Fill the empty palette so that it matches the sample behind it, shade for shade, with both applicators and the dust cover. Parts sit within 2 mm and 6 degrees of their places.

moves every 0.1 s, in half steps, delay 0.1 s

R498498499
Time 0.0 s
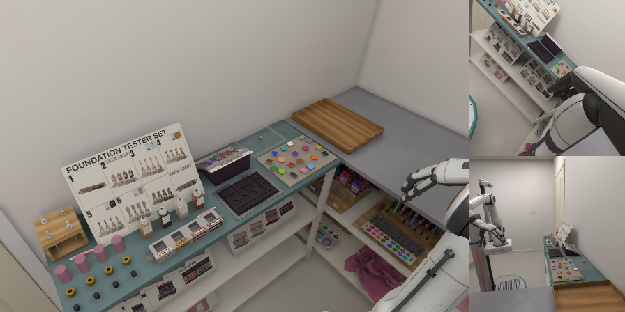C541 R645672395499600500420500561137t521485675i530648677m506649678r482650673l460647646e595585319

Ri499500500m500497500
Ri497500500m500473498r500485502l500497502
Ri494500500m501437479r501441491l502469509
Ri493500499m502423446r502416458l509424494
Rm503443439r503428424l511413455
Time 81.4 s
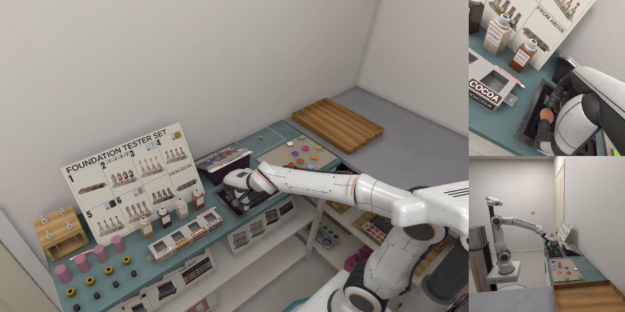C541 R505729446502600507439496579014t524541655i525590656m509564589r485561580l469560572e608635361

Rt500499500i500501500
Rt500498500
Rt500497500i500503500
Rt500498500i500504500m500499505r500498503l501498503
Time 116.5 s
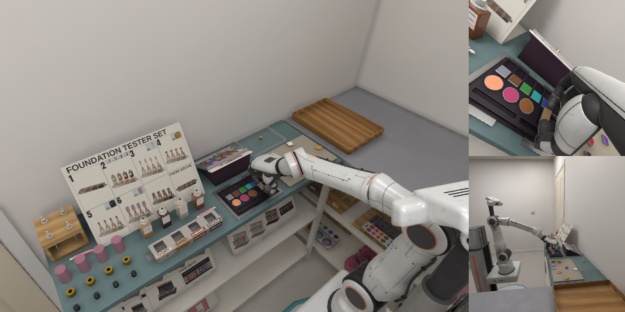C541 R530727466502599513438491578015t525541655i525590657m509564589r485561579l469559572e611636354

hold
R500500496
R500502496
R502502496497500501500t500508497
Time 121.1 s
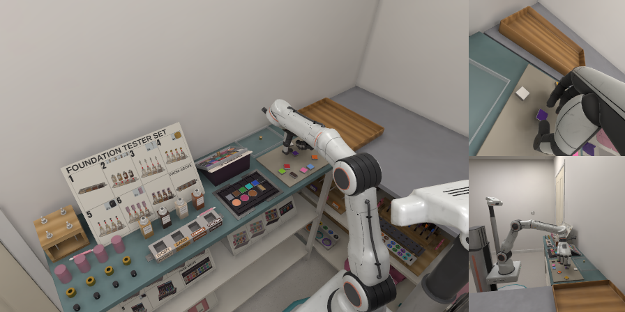C541 R571726519500600499586501550017t524539655i525594656m508562605r486557594l470556585e586647405

hold
hold
R500506500t500504500i500496500
R500512500t500502499i500498499r500500499
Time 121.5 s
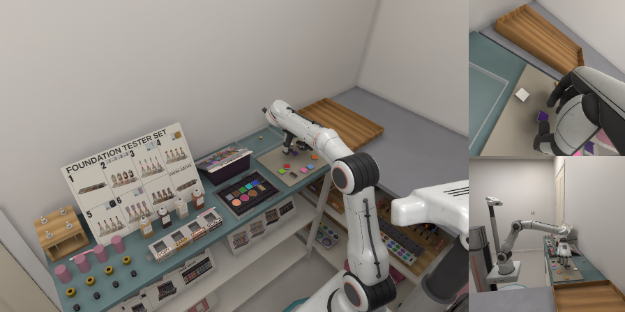C541 R571726519501600499587500550017t524539655i525594656m508562605r486557594l470556585e586648405

R501514498t500502500i500499500r499500500
R501510498t500499500i500499500
R501506498t500502499i500496499m500500498r500500498l500500498
Rt500499500i499500500m500500501r501500500l500499500
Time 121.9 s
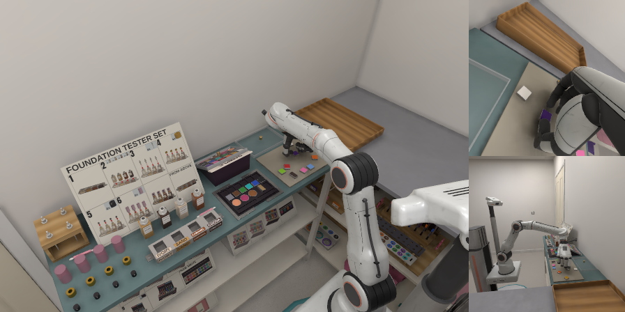C541 R571729520501600499586500550014t524541655i525592656m508562605r485557594l470556585e586648406

Rt500502499i500498499m501500500r500500499l500500499
Rt500501501i500499501m500500502r500500501l501500501
Rt500501500i500498500m500501500l501500500
Rt500503501i500497501m500500501l501500501
Rt500504500i501495500
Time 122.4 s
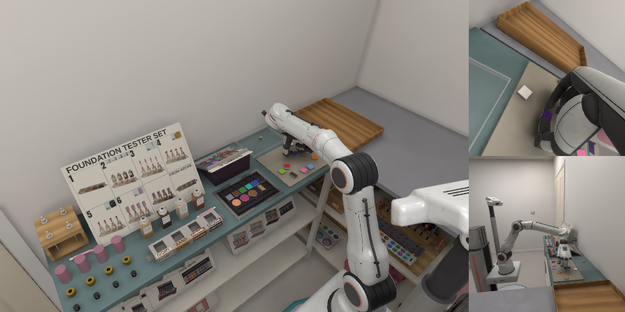C541 R571729520501600499586500550012t525543654i525590656m509562605r486557593l470555584e586648406

Rm500500501
Rt500503500i501495500
Rt500499499i500499499
Rt500502498i500496498m500500497r500500498l500500498
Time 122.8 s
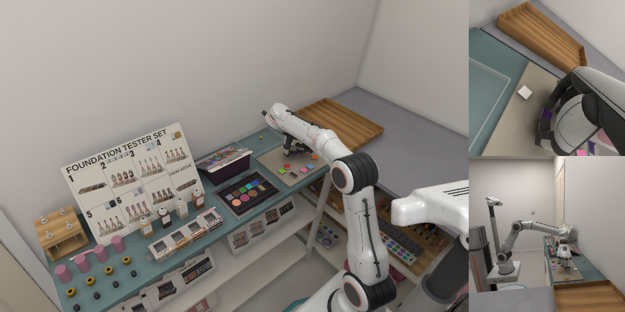C541 R571729520501600499586500550007t525546655i525587657m509561605r486557594l470556585e586648406

Rt501505497i501494496m500499495r500500496l500500496
R499494497t501507497i501494497r500500496l501500496
R493478492t501508497i501493497m500500495r500500496l501501496
R482460482500498500500m500500495r500500496l501501496
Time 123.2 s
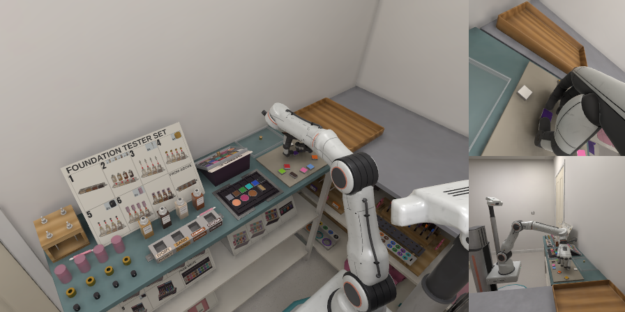C541 R570728519501600499587500550007t525545654i525586656m509561600r486557589l470556580e586648405

R459456465499496497500r500500496
R440464450498494495500m500500496r500501496l500501497
R426476442499494493500m500500496r500501496l500501497
R423486438497494492500
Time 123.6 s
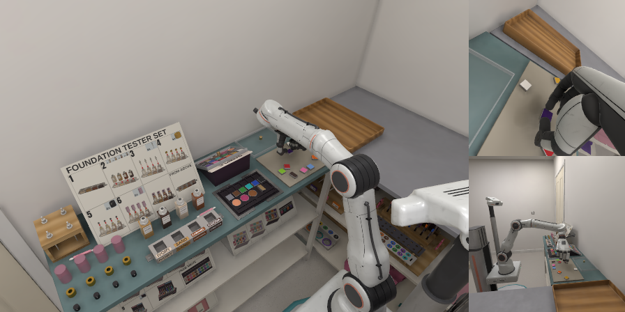C541 R558720510504600500584497553008t525545654i525586656m509561594r486557584l470557576e583645400

R423494438497494492500m500501496r499501496l500501497
R423498440496494494500
R423504438496494494500
R425508439496494494500m500502498r500502499l500501499
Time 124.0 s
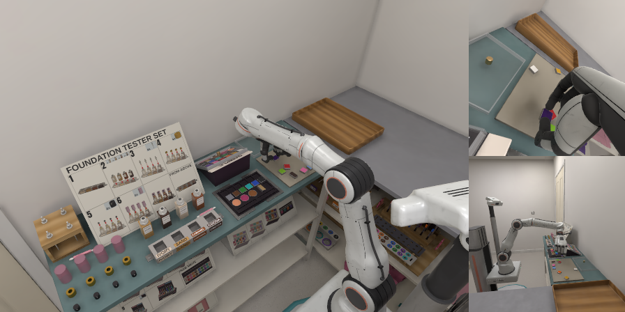C541 R542719496510599499582493557008t525545654i525586656m509562591r486558581l469558573e578645396

R426512442496494494500
R431518446498494495500
R450528460497494496500r499502499
R474530476
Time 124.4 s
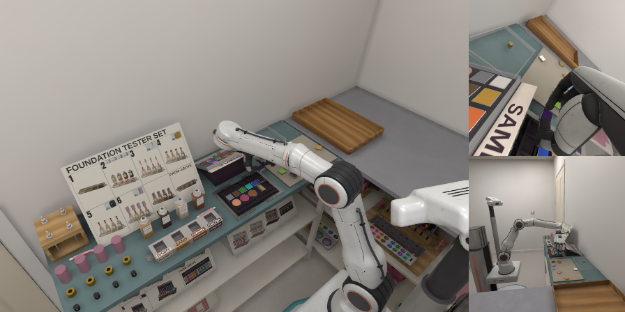C541 R528723485515599499578489561009t525545654i525586656m509564589r486560580l469559573e571647394

R490518488
hold
R502498501500500500500
hold
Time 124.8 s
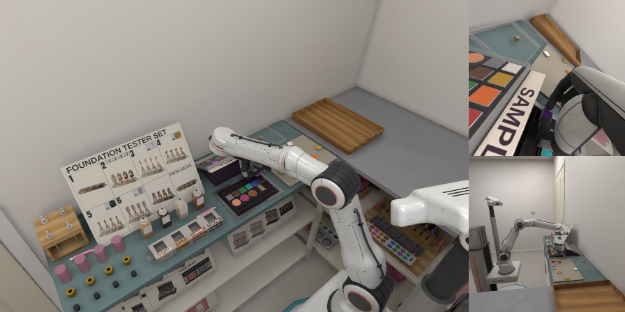C541 R526726483515599498578490561009t525545654i525586656m509564589r485561580l469559573e571647394

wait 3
R503500499
R504500500
hold
hold
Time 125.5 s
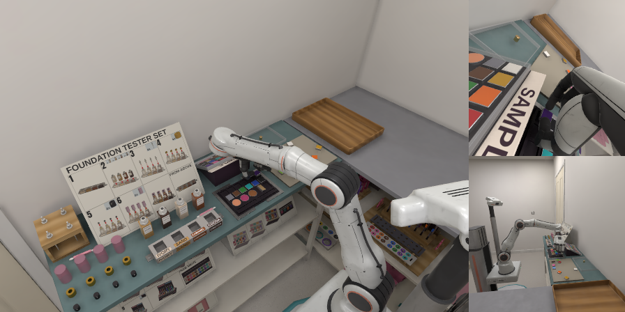C541 R526726484515599498578489561009t525545654i525586656m509564589r485561580l469559573e570647394

hold
R501500498
R500504500
R500508500
R501508498
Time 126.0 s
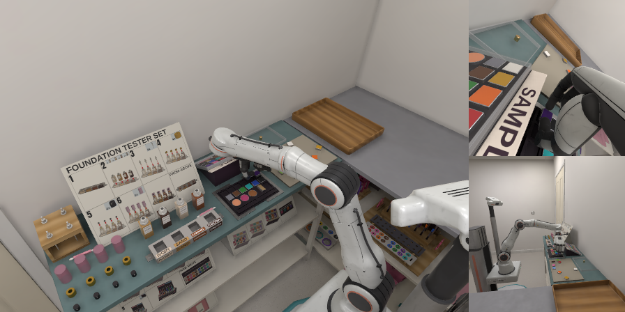C541 R526727484515599498578489561009t525545654i525586656m509564589r485561580l469559573e570648394

R501504498
R498502499
hold
R498498499
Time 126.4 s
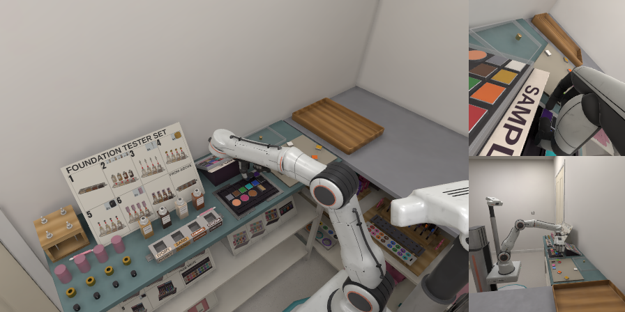C541 R526728484515599498578489561009t525545654i525586656m509564589r485561580l469559573e570648394

R500498500500498504500
R503500499500498513500
R505502498503500517500
R505502498504502515500
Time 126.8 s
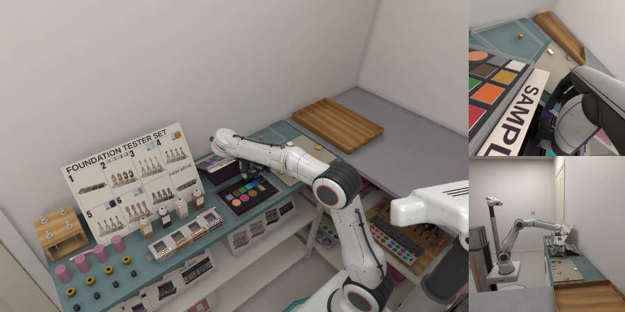C541 R525729484508600499579495562009t525545654i525586656m509564589r485561580l469559573e573646392

R505502498502500510500
hold
hold
hold
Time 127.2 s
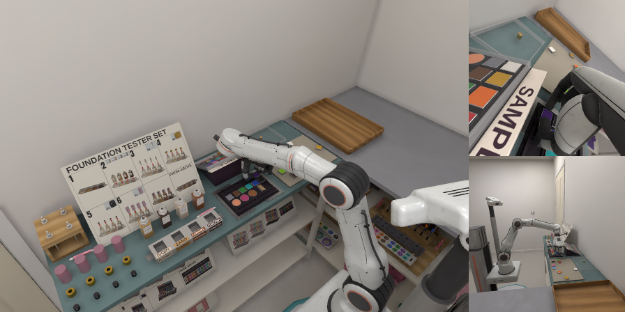C541 R525729484503600499579498562009t525545654i525586656m509564589r485561580l469559573e575645391

Rt500506498i501494498
Rt500502499i500498499
Rt500499500i500501500
Rt500498500i500502500
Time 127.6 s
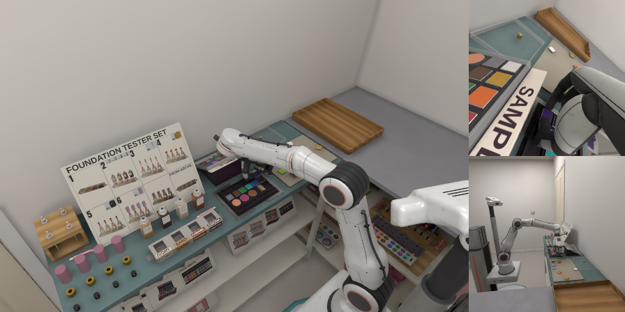C541 R525729484504600499579498562009t525545654i525586657m509564589r485561580l469559573e575645391

Rt500497500i500503500
Rt500499500i500503500m500499505r500498503l501498503
Rm500499508r501496505l500498504
Rm500499508r500497509l501497508
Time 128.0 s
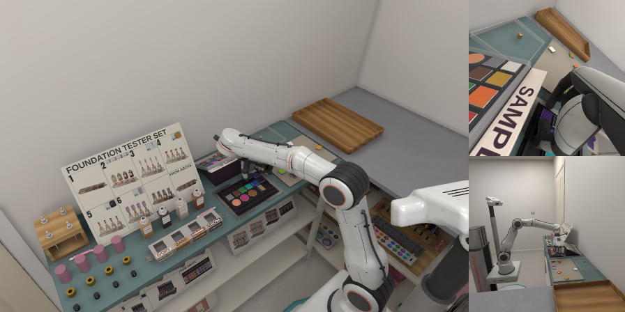C541 R525729484504600499579498562012t525543654i525590657m509563593r486559582l469558575e575645391

R503494499m500500509r500499506l500499505
R509482500499492502500m500499508r500500504l501499503
R517470502499484502500m500499507r500500503l501500502
R528468502502476501500m500500503r500500503l501500502
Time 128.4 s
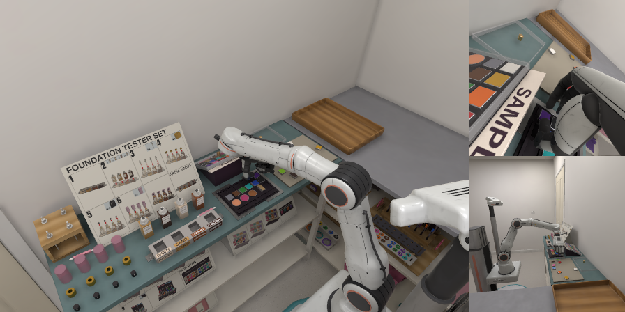C541 R526727484503600499576498565012t525543654i525590657m509562603r486557589l469556580e576644390

R534474503502468501500m500500502r500500503l501500502
R538480505502464501500r500500503l500500503
R538486505502464501500
R538490503500466500500r500500502
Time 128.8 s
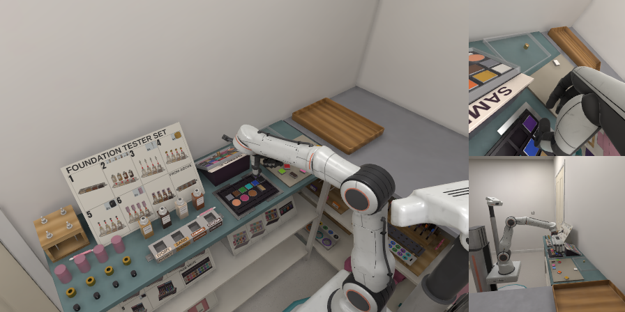C541 R533722485503600500558498581011t525543654i525590657m509562606r486557593l469556583e586639383

R538490503499466502500l501499501
R536492504501466503500
R538494505502464501500
R538494503502464501500
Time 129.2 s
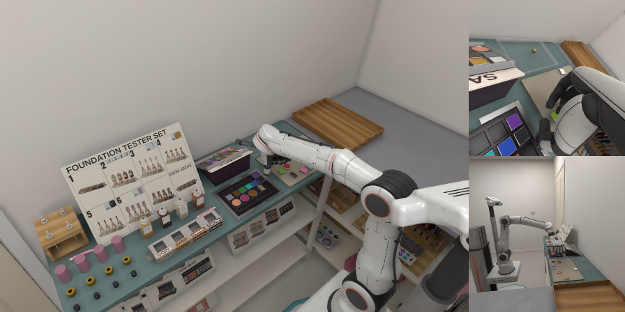C541 R542721487502600500531499595011t525543654i525590657m509562606r486557594l470555585e597636373

R538494503501466503500
R538496505501466503500
R538498505499466502500
R538498505500466500500
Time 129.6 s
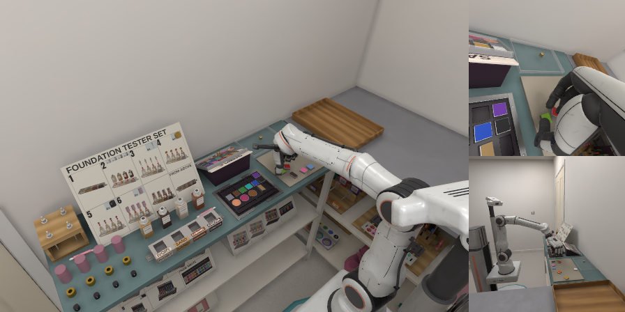C541 R549721488501600500507500600011t525543654i525590657m509562606r486557594l470555585e602635368

R538498505502466501500
R538500503501464503500
R538500505499464502500
R538500505499466502500
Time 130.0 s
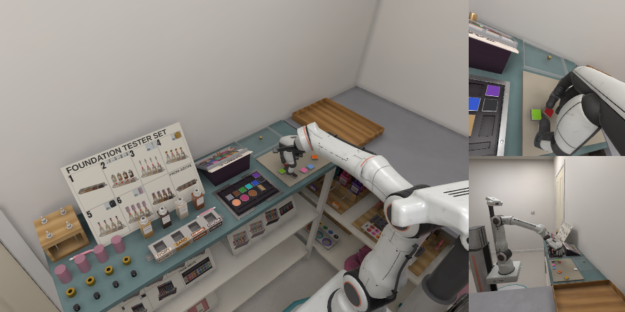C541 R558721489501600500477500597011t525543654i525590657m509562606r486557594l470555585e605635363

R538500505499466502500
R538502505500466500500
R538504505500466500500
R538504505499466502500
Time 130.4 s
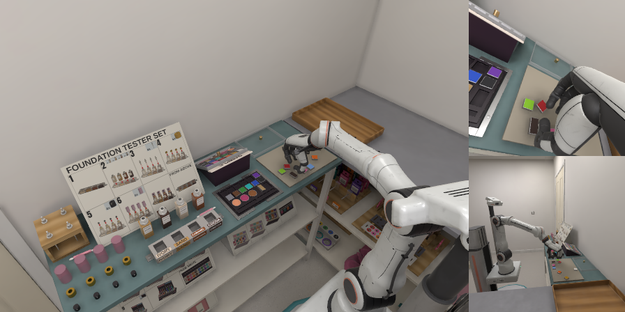C541 R565721490500600500452500588011t525543654i525590657m509562606r486557594l470555585e604635364

R538506505497464501500
R537508507498464499500
R533512505498466499500
R527516504499474502500
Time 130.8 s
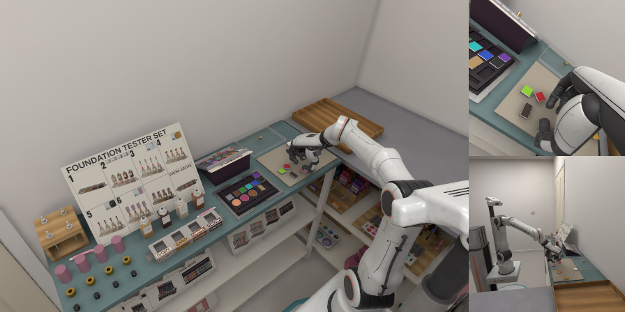C541 R572723491500600500433500574011t525543654i525590657m509562606r486557594l470555585e604635369

R519518503499482502500
R511512501
hold
R501500498500500500500
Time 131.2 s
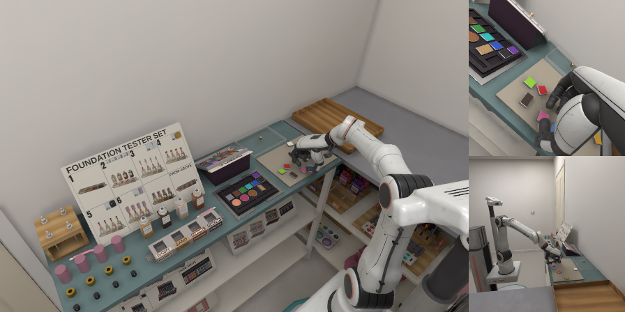C541 R575726492499600499425500566011t525543654i525590657m509562606r486557594l470555585e604636375

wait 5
R499500497
R499500497498500499500
hold
hold
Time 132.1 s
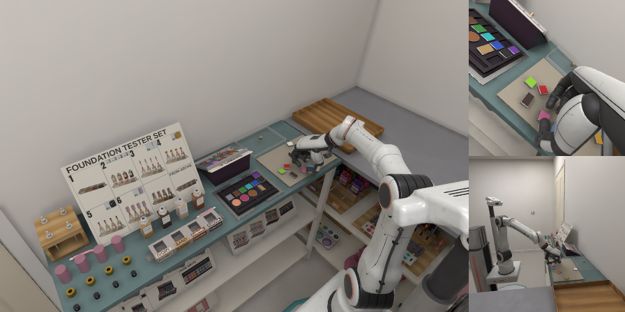C541 R575726492500600499425501566011t525543654i525590657m509562606r486557594l470555585e604636375

hold
R500504500
R500512500
R500514500
R500512500
